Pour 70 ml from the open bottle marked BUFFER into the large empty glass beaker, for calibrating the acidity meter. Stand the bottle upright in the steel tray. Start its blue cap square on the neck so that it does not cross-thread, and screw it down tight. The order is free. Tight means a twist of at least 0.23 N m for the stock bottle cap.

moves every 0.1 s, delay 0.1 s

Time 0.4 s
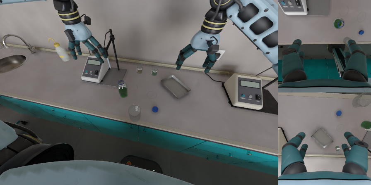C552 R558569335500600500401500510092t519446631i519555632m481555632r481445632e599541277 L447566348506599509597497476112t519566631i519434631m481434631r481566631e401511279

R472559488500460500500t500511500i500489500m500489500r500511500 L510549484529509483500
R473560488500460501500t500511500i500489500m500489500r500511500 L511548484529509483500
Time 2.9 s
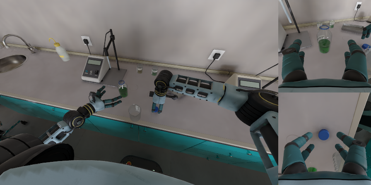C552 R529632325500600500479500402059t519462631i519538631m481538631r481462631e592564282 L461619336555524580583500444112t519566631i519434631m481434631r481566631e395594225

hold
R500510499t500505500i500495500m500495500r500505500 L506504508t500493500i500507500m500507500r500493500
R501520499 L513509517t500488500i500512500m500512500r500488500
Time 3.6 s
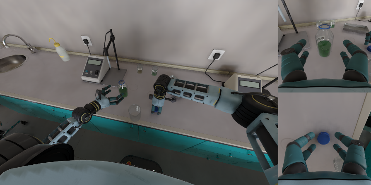C552 R529640325500600500479500402046t519469631i519531631m481531631r481470631e590568282 L467624345555524580583500444091t519554632i519447632m481447632r481553632e402604233

R501510498t500499500i500501500m500501500r500499500 L520514526t500485500i500521500m500521500r500479500
L517513523t500498500i500502500m500502500r500497500
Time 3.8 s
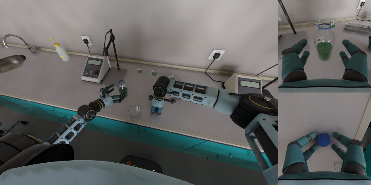C552 R529642325500600500479500402041t519471630i519528630m481528630r481472630e590569282 L470626350555524580583500444077t519548632i519454633m481454633r481546633e406608237

Rt500498501 L514510518t500505499i500493499m500493499r500507499
R500500499 L511507514t500509499i500488498m500488498
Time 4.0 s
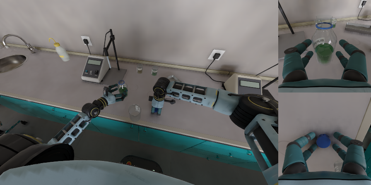C552 R529642325500600500479500402046t519468631i519531631m481531631r481469631e590569282 L472628353555524580583500444078t519548632i519455633m481455633r481545633e408610241

L507504508
hold
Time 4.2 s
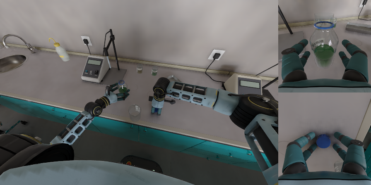C552 R529642325500600500479500402047t519469631i519531631m481531631r481469631e590569282 L474629355555524580583500444088t519553631i519448631m481448631r481552632e409611242

hold
Lr500501499
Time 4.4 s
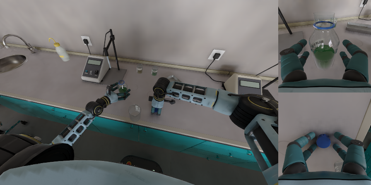C552 R529642325500600500479500402047t519469631i519531631m481531631r481469631e590569282 L474629356555524580583500444090t519553631i519447631m481447631r481553631e410611243

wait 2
Rt500505500i500495500m500495500r500505500 Lt500488500i500513500m500513500r500489500
Lr500488500
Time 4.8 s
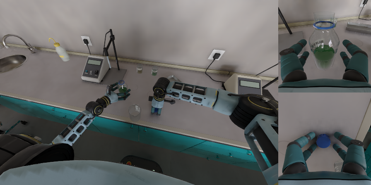C552 R529642325500600500479500402045t519469631i519531631m481531631r481469631e590569282 L474629356555524580583500444085t519551631i519449631m481449631r481551631e410611243

Rt500506500i500495500m500495500 Lt500489500i500512500m500512500r500488500
Rt500506500i500495500m500495500r500505500 Lt500489500i500512500m500512500r500488500
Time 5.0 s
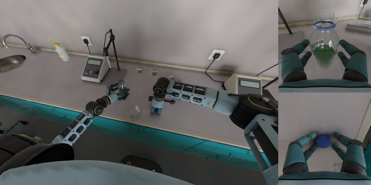C552 R529642325500600500479500402038t519473631i519527631m481527631r481473631e590569282 L474629356555524580583500444068t519542631i519458631m481458631r481543631e410611243

Rt500506500i500495500m500495500r500505500 Lt500488500i500501500m500512500r500488500
Rt500506500i500495500m500495500r500505500 Lt500492500i500499500m500499500r500497500
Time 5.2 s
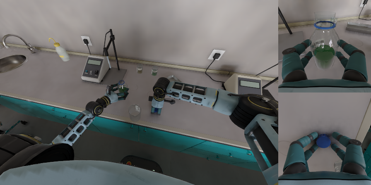C552 R529642325500600500479500402031t519477631i519524631m481524631r481475631e590569282 L474629356555524580583500444062t519538632i519459631m481461631r481539631e410611243

Rt500506500i500495500m500495500r500505500 Lt500493499i500515499m500514499r500487499
Rt500506500i500495500m500495500r500505500 Lt500485497i500532494m500530494r500473495
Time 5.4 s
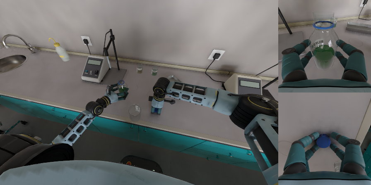C552 R529642325500600500479500402025t519481631i519522631m481522631r481478631e590569282 L474629356555524580583500444062t519536632i519458631m481460631r481538631e410611243

Rt500506500i500495500m500495500r500505500 Lt500477494i500543488m500542488r500463489
Rt500506500i500495500m500495500r500505500 Li500540488m500540488
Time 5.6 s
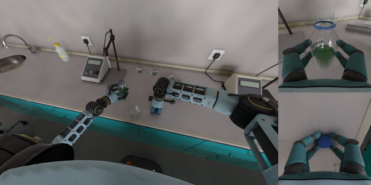C552 R529642325500600500479500402019t519484631i519519631m481519631r481481631e590569282 L474629356555524580583500444059t519536631i519461631m481462631r481538631e410611243

Rt500501500i500495500m500501500r500505500 Lr500463489
Ri500495500r500499500 Lm500538488
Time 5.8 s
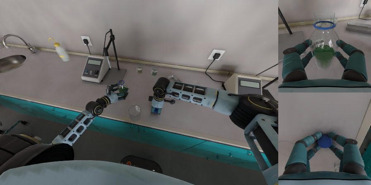C552 R529642325500600500479500402015t519486632i519517631m481519632r481482631e590569282 L474629356555524580583500444059t519536631i519461631m481462631r481538631e410611243

Rt500507497i500493497m500491497r500507497
Rt500516493i500481491m500476490r500520491
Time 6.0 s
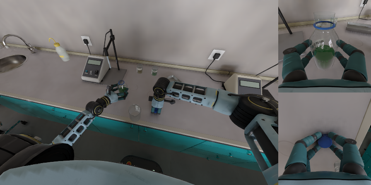C552 R529642325500600500479500402014t519486631i519516631m481520631r481482631e590569282 L474629356555524580583500444059t519536631i519461631m481462631r481538631e410611243

Rt500519491i500477488m500473488r500526488
Ri500478489r500524489
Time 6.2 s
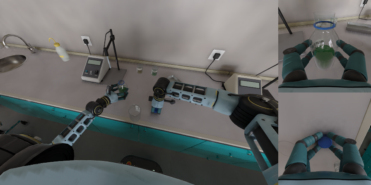C552 R529642325500600500479500402008t519490630i519513630m481517631r481484630e590569282 L474629356555524580583500444059t519536631i519461631m481462631r481538631e410611243

R503493500500493500500 L501494499
R508481501500480500500i500478489m500474488r500524488 L500484498
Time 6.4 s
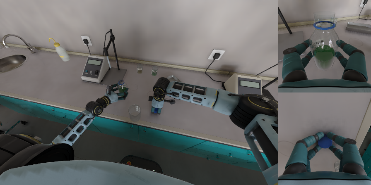C552 R529642325500600500480500402007t519490629i519513630m481517631r481484630e590569282 L474629356555525580583500444059t519536631i519461631m481462631r481538631e410611243

R513468503500465500500 L503473496501501500500
R519458504500454500500t499515493i500477488m500473487r500525487 L507463491502503502500
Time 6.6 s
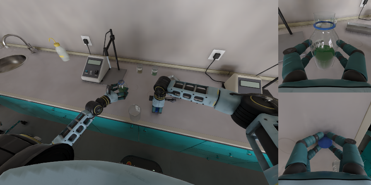C552 R531638325500600500495500400007t520490629i519513630m481517631r481484630e592567281 L474626355555524580582500443059t519536631i519461631m481462631r481538631e411611242

R523454505499448500500t499517492i500474486m500470485r500528485 L511464488505506505500
R528454506499445500500t499519490i500471483m500468482r500531482 L511472487508510509500
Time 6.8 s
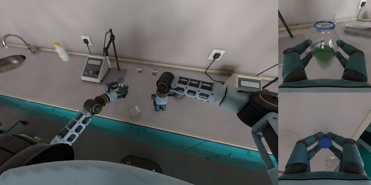C552 R533633326500600500515500401006t520491629i519513630m481517631r481485630e593565281 L475622354556524579582501442059t519536631i519461631m481462631r481538631e411611242

R533457508499443500500m500467482r500532482 L510483488511514511500
R537461509500443500500 L510490489513517512500
